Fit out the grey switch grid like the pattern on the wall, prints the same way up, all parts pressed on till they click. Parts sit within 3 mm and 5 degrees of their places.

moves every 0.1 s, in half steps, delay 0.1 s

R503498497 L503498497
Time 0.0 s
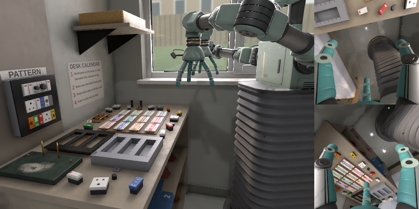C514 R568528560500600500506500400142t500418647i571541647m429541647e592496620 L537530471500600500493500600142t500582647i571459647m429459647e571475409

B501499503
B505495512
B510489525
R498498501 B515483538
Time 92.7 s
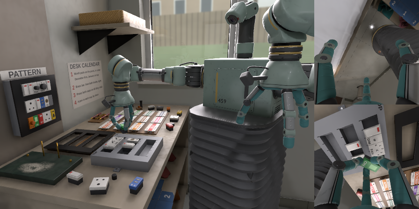C514 R469570444499600500439499579022t500482646i517509647m483509647e454522508 L567541362500600500429500570142t500582647i571459647m429459647e631493334

R606522398499394498500
R582540424499418498500
R553546453499448498500
R528540475500472500500
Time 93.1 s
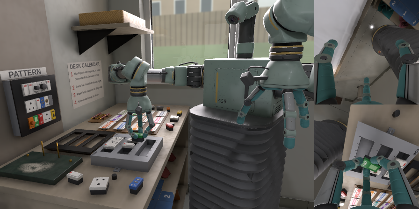C514 R485574428500600500406500534022t500482646i517510647m483509647e454522489 L567541361500600500429500570142t500582647i571459647m429459647e631493334

R512526490498488501500
hold
hold
hold
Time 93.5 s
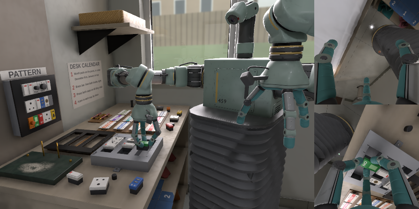C514 R487578426500600500404500526022t500482646i517510647m483509647e454524487 L567541362500600500429500570142t500582647i571459647m429459647e631493334

hold
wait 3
R499498504
hold
hold
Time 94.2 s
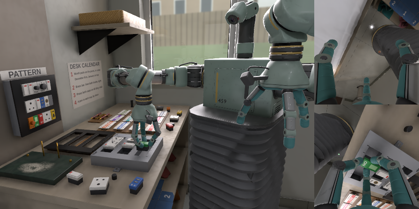C514 R487578426500600500404500526022t500482646i517510647m483509647e454524488 L567541361500600500429500570142t500582647i571459647m429459647e631493334

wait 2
R504500499500502500500
R506502498
R506508500500504500500
R504510501
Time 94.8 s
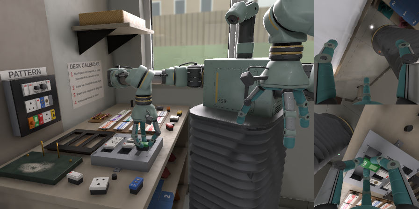C514 R487579426500600500404500527022t500482646i517510647m483510647e454525487 L567541362500600500429500570142t500582647i571459647m429459647e631493334

R502514501t500507497i487496495m514495494
R501514502
R501510502
hold
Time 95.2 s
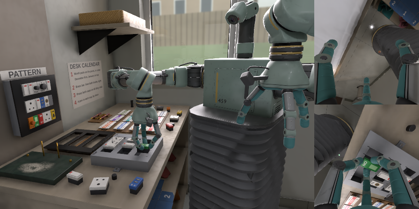C514 R487581426500600500404500528022t500483646i517510647m483510647e454526487 L567541362500600500429500570142t500582647i571459647m429459647e631493334

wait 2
Rt500503498i493497497m507497497
Rt500499500i499500500m501500500
Rt500499500i501501500m499501500
Rt500498500i502502500m498501500
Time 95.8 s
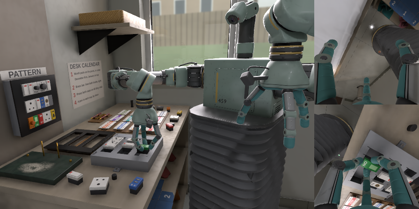C514 R487581426500600500404500528024t500481646i518511647m482510647e454526487 L567541362500600500429500570142t500582647i571459647m429459647e631493334

Rt500496500i503502500m497502500
Rt500495500i504502499m497502499
Ri502501499
Rm499501500
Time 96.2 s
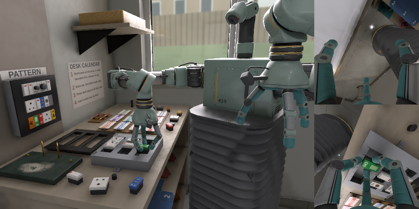C514 R487582426500600500404500528032t500477646i521513647m479512647e454526487 L567541361500600500429500570142t500582647i571459647m429459647e631493334

R502492501t500499500
R502482501
R502476501t500504501i496498501m505497500
R501472502
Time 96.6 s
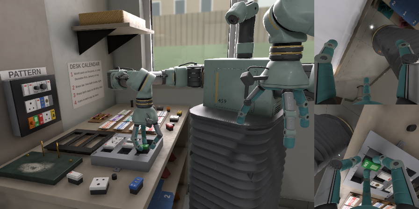C514 R487580426500600500404500528032t500477646i521512647m479512647e454525487 L567541362500600500429500570142t500582647i571459647m429459647e631493334

R499478502t500504500i496497500m505497500
R493484504t500506500i495497500m505497500
R487492506t500506500i495497500m505497500
R483496507t500505500i495497500m505497500
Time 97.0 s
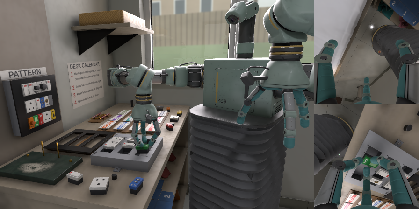C514 R486577426500600500404500528018t500484647i516509647m485509647e454524488 L567541361500600500429500570142t500582647i571459647m429459647e631493334

R483498507t500506500i495497500m505497500
Rt500505500i494497500m505497500
Rt500505500i494497500m505497500
Rt500506499i494497499m505497499
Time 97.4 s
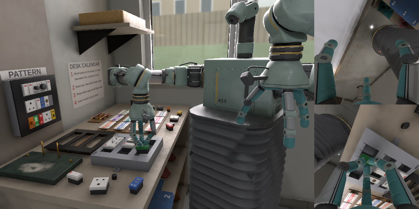C514 R484578427500600500404500528005t500490647i509506647m491505647e454524490 L567541362500600500429500570142t500582647i571459647m429459647e631493334

Rt500506500i494496499m506497499
Rt500504498i493496496m507496496
Rt500509495i487492492m513492492
Rt500505498i494496497m506496497
hold
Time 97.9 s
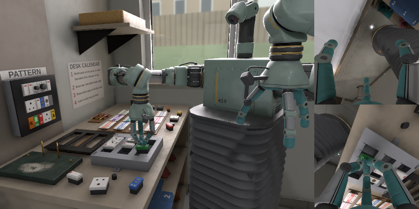C514 R484577427500600500404500528000t500493648i507504648m493504647e454523490 L567541362500600500429500570142t500582647i571459647m429459647e631493334

hold
Rm506496497
R502504501t500505497i493496496
R502514501
R502526501m507496496
R501532502t500504498i494496497m506497497
R501538502t500519488i476486481m524486481
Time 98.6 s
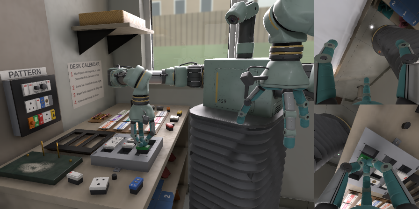C514 R484579427500600500404500528000t500493647i506504647m494503647e454525490 L567541362500600500429500570142t500582647i571459647m429459647e631493334

R501540502t500533475i462478460m538478460
R501540504t500539465i457475444m544475444
Rm543475445
R499532504i458475446m543475446
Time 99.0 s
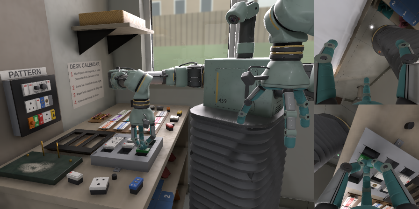C514 R484582426499600499404500528000t500495646i505503646m495503646e454527490 L568541362500600500429500570142t500582647i571459647m429459647e631493334

Rt500537467
hold
hold
R499516502
R499498502t500536468i458475448m542476448
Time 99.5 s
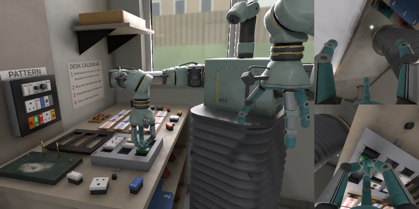C514 R484582426499600499404500528000t500495645i504503646m495503646e454527490 L568541362500600500429500570142t500582647i571459647m429459647e631493334

R494474500t500525479i468481466m533481466
R486450496t500499495i494496491m506496491
R465446479500502500500t500479501i517509500m484509500
R439458462500506500500t500479502i519511502m481512502
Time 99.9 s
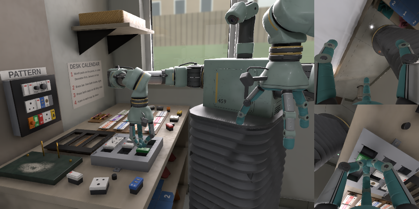C514 R482578425500600500404500528002t500489644i507503643m493503643e454523489 L567541361500600500429500570142t500582647i571459647m429459647e631493334

R404480436500510500500
R374492418500512500500
R354496405500512500500
R346498401500512500500
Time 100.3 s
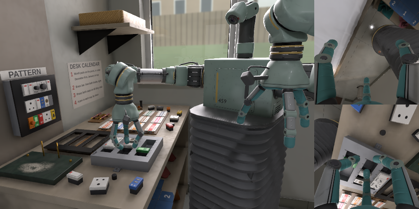C514 R465575414501600501406500534039t500472647i523513647m476514647e454520483 L567541361500600500429500570142t500582647i571459647m429459647e631493334

R349498403499512502500
R357502409499512502500
R377518421499512502500
R400538437499510502500
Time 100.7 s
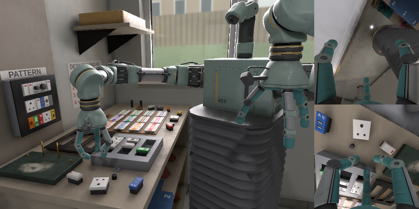C514 R443576399501600501408501540039t500472647i524513647m476514647e458518468 L567541361500600500429500570142t500582647i571459647m429459647e631493334

R433548457
R462546476
R483532490
hold
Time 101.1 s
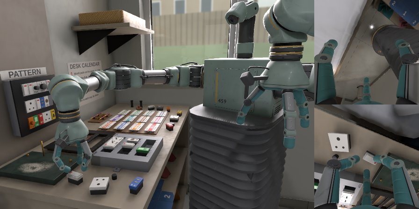C514 R434583394501600501409500542039t500472647i524513647m476514647e461522459 L567541361500600500429500570142t500582647i571459647m429459647e631493334

hold
hold
hold
R503504503
R504512505498502501500
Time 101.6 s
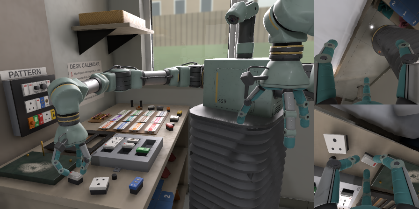C514 R434584394500600500409500542039t500472647i524513647m476514647e461523459 L567541361500600500429500570142t500582647i571459647m429459647e631493334

R504522505
R504530505
R501528504
R501520502
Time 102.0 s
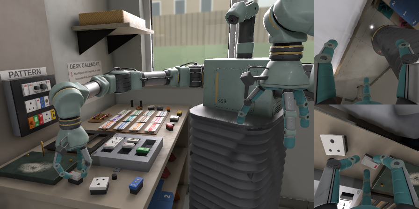C514 R434588394500600500410500543039t500472647i524513647m476514647e460525460 L567541361500600500429500570142t500582647i571459647m429459647e631493334

R501510502
hold
hold
Rt500504500i496498500m504497500
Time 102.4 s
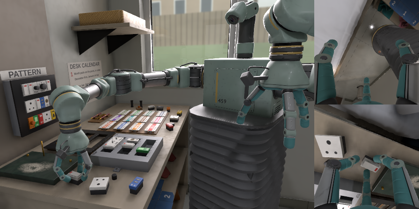C514 R434590394500600499410500543039t500472647i524513647m476514647e461526460 L567541361500600500429500570142t500582647i571459647m429459647e631493334

Rt500505500i495497500m505497500
Rt500505500i495497500m505497500
Rt500505500i495497500m505497500
Rt500505500i495497500m505497500
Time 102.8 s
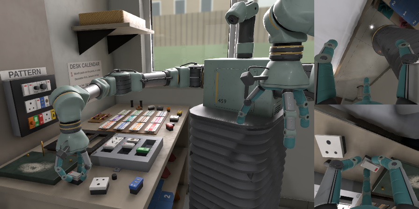C514 R434590394500600499410500543028t500478647i519511647m481511647e460526460 L567541361500600500429500570142t500582647i571459647m429459647e631493334

Rt500505500i499500499m501499499
Rt500505500i499500499m501500499
Rt500502499i494497498m506497498
Rt500504498i489494496m511494496
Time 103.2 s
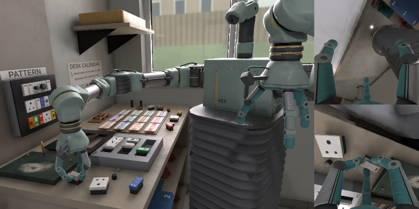C514 R434590394500600499410500543024t500483647i518510647m481511647e460526460 L567541361500600500429500570142t500582647i571459647m429459647e631493334

Rt500507496i485492493m515492493
Rm514494494
Ri487494494
hold
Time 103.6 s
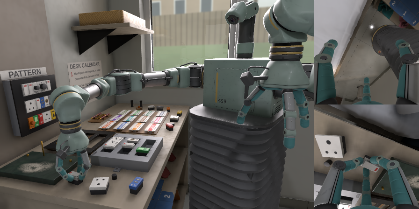C514 R434590394500600499410500543021t500483646i517509647m483509647e460526460 L567541361500600500429500570142t500582647i571459647m429459647e631493334

Ri487495494
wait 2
R503482503e502498493
R505464509e498490501
R514442527501496502500
R525432551501492502500
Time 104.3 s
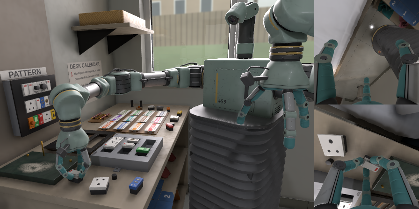C514 R434586395500600500410500543021t500483646i517509647m483509647e460525462 L567541361500600500429500570142t500582647i571459647m429459647e631493334

R544438587500486500500
R560454620500484500500
R571466644501480498500i486495494m514496494
R577474650501480498500
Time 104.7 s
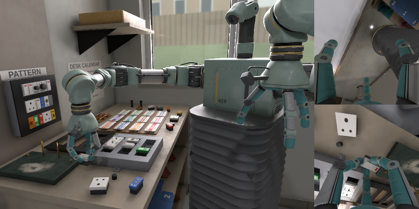C514 R442578410499600499406499535021t500483646i517509647m483509647e455520480 L567541362500600500429500570142t500582647i571459647m429459647e631493334

R568478632501482498500
R555484603501486498500
R536492565
R520500534502494499500
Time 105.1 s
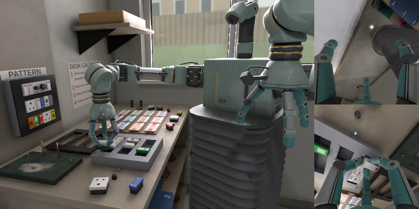C514 R451576428500600500404500527021t500483646i517509647m483510647e454519498 L567541362500600500429500570142t500582647i571459647m429459647e631493334

R508504514
hold
hold
hold
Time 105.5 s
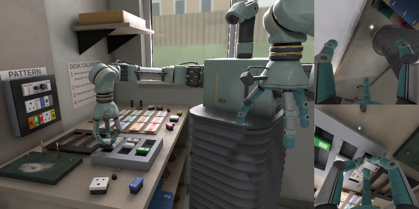C514 R452577429500600500403500526021t500483646i517509647m483510647e454519500 L567541362500600500429500570142t500582647i571459647m429459647e631493334

hold
R502498501500502500500i486496494
R502502501500504500500
R502506501
R502512501
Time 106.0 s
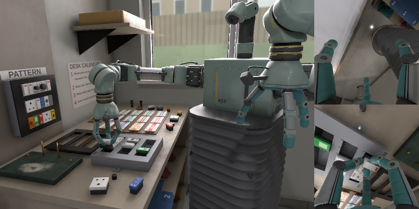C514 R452577429500600500404500527021t500483646i517509647m483510647e454519500 L567541362500600500429500570142t500582647i571459647m429459647e631493334

R502514501
R502516501
R502516501
R502514501
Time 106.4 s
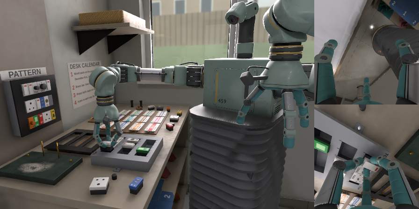C514 R452580429500600500404500528021t500483646i517509647m483510647e454521500 L567541362500600500429500570142t500582647i571459647m429459647e631493334

R501510502
hold
hold
hold
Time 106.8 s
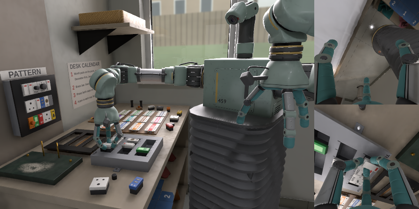C514 R452581429500600500404500528021t500483646i517509647m483509647e454522500 L567541362500600500429500570142t500582647i571459647m429459647e631493334

Rt500503499i493498497m507498497
Rt500501500i499500500m501500500
Rt500498500i501501500m499501500
Rt500497500i502501500m497502500
Rt500496499i502502499m496502500
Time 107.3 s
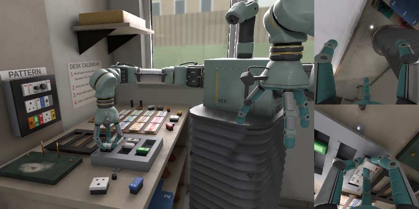C514 R452581429500600500404500528024t500482646i519510647m482510647e454522500 L567541361500600500429500570142t500582647i571459647m429459647e631493334

Rt500495500i503503499m495503500
hold
R502498501t500497501m496503501
R502492501i500501500
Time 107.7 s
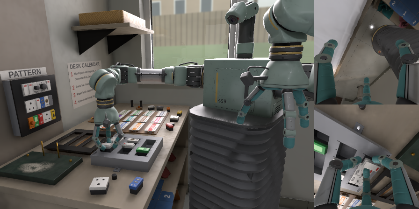C514 R452581429500600500404500528032t500477646i522512646m479512646e454522500 L567541362500600500429500570142t500582647i571459647m429459647e631493334

R502480501m497503501
R502470501t500505500i496498500m503499500
R502464499m504497500
R498470501t500505500i496498500m504497500
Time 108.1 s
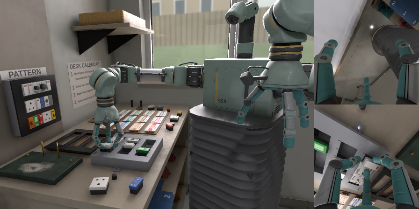C514 R452579429500600500404500528031t500478647i520512646m479513647e454520500 L567541362500600500429500570142t500582647i571459647m429459647e631493334

R492480502t500505500i496498500m504497500
R487490506t500505500i496498500m505497500
R483494507t500505500i496497500
R485496506t500505500i496497500m505497500
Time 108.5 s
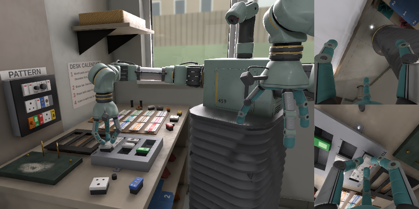C514 R450576430500600500404500528019t500485647i516510646m484509647e454519500 L567541362500600500429500570142t500582647i571459647m429459647e631493334

Rt500505500i496497500m505497500
Rt500505500i496498500m505497500
Rt500505500i496498500m505497500
Rt500505500i496498500m505497500
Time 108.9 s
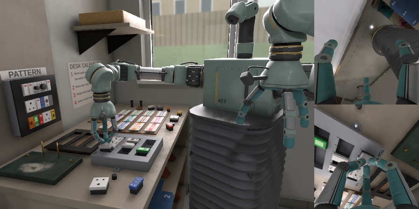C514 R449576430500600500404500528007t500491647i511507647m489506647e454519500 L567541362500600500429500570142t500582647i571459647m429459647e631493334

Rt500505500i496497500m505497500
Rt500503500i495497500m505497500
Ri495497500m505497499
Rt500504498i496498498m505497497
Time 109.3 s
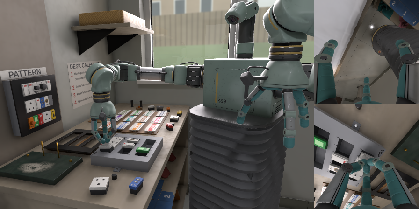C514 R449576430500600500404500528000t500494648i508505648m493504648e454519500 L567541362500600500429500570142t500582647i571459647m429459647e631493334

Rt500505497i495497497m507496496
hold
Rt500506497i494497497m507495496
R502504501
R502516501
R502528501
R501536502
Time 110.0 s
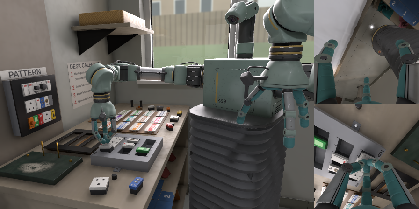C514 R449577430500600500404500528000t500494647i507505647m493504648e454520500 L567541362500600500429500570142t500582647i571459647m429459647e631493334

R500540500t500512494i486492491m516491490
R500544500t500527481i469482472m533481470
R499542502t500538466i459476449m543475447
R498534501t500539464i458475446m544475443
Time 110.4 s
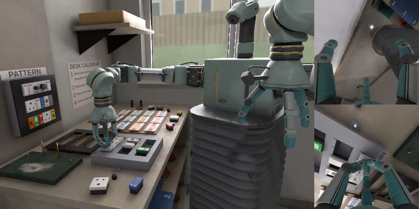C514 R449581430500600500404500528000t500495646i505504646m495504647e454522500 L568541362500600500429500570142t500582647i571459647m429459647e631493334

R498532501m543474445
hold
Rt500537466i459475448
hold
hold
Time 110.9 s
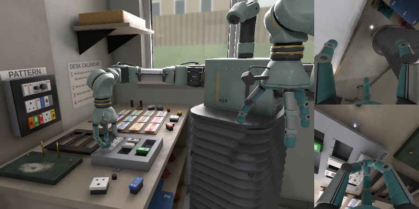C514 R449581430500600500404500528000t500496646i505504646m495504646e454522500 L568541362500600500429500570142t500582647i571459647m429459647e630493334

R498514501
R498496501t500537467i460475449m543475447
R500470494500506500500t500526479i468480466m534480465
R507448481498514501500t500501494i493494490m509494490e500482479
R522444454498540501500t500482500i513506500m487506499
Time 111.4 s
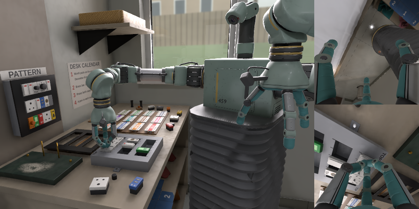C514 R449579429500600501405500530000t500494645i505504645m495503646e454520499 L567541361500600500428500570142t500582647i571459647m429459647e631493334

R540460422498566501500t500482502i515508502m485509501
R556490384500596500500t500485503m486509503
R561516361500612500500i508505502
R560548364500608500500
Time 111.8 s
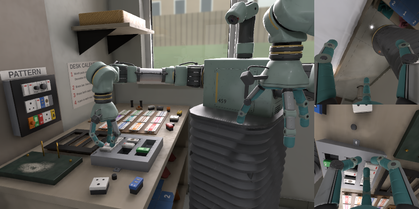C514 R455575414500600500425500566030t500476647i519511647m480511646e454521484 L567541362500600500429500570142t500582647i571459647m429459647e631493334

R550570387500592500500
R536570425498564501500
R521556458498538501500
R510532485
